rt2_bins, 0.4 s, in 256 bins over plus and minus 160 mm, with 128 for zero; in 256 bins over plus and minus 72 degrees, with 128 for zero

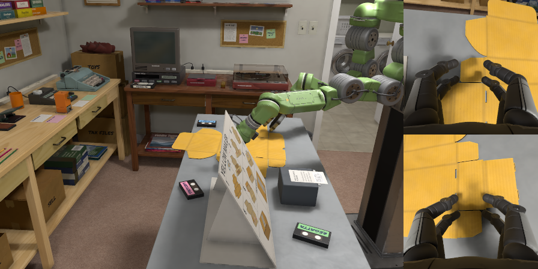R 547 -22 931, 58 -3 -82, -25 -96 -14, 44, tips 18 -30 146, 18 30 146, -18 30 146, -18 -30 146. L 776 230 930, 53 -25 -81, -24 -96 14, 45, tips 18 31 146, 18 -31 146, -18 -31 146, -18 31 146. Base. Camera 961 1432 1522, -6 -91 -40, -100 6 1

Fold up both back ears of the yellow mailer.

0 128 127 112 128 127 128 165 128 128 128 128 128 128 128 128 128 128 128 128 128 127 111 128 129 128 163 128 128 128 128 128 128 128 128 128 128 128 128 128 128 128
